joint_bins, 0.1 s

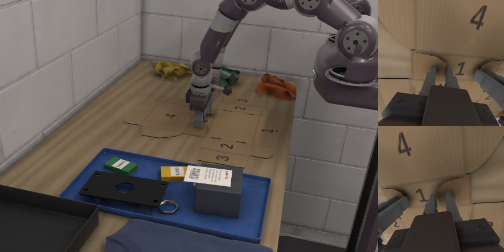R joints -13 58 23 74 26 24 -12, 496 -46 825, 1 19 -98, 1 -98 -19, 23. L joints -11 56 25 74 26 25 -12, 493 67 825, 0 -18 -98, 1 -98 18, 25. Torso joints 775. Base. Camera 195 1418 1476, 22 -87 -44, -96 -27 6

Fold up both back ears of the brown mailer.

126 120 123 135 115 134 140 64 129 118 125 137 118 132 140 66 128 128 128 128
